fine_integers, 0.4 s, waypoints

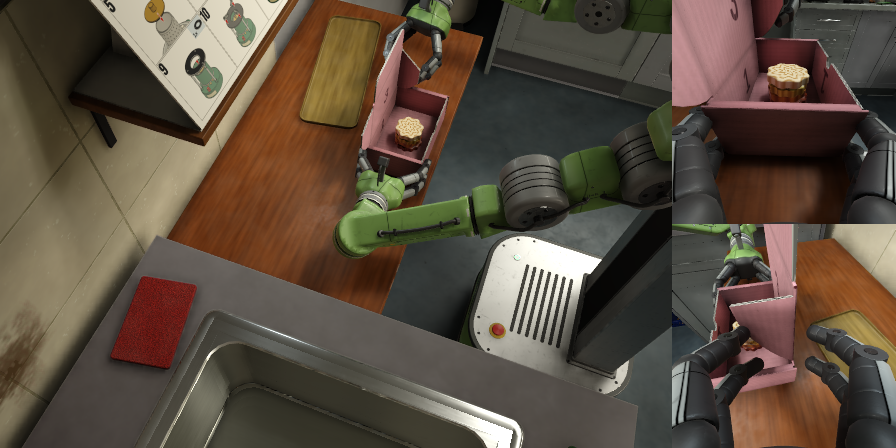R 553 -57 933, 15 83 -53, 98 -17 0, 56, tips 19 -41 148, 18 30 146, -18 30 146, -18 -30 146. L 508 122 848, 1 -95 -31, -100 -1 0, 114, tips 19 66 147, 18 -64 147, -18 -65 148, -18 65 148. Base. Camera 342 874 1831, 19 -49 -85, -93 -37 0
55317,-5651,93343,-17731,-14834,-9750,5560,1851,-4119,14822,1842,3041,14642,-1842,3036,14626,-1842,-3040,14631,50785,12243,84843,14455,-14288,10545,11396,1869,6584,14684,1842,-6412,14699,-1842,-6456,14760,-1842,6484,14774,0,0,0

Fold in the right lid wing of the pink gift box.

56015,-3270,93646,-17685,-14868,-9751,4711,1852,-3174,14638,1842,3078,14649,-1842,3073,14633,-1842,-3078,14638,50686,12204,84862,14447,-14291,10516,9915,1899,4080,15083,1742,-1820,14796,-1942,-2562,14863,-1942,2574,14971,0,0,1
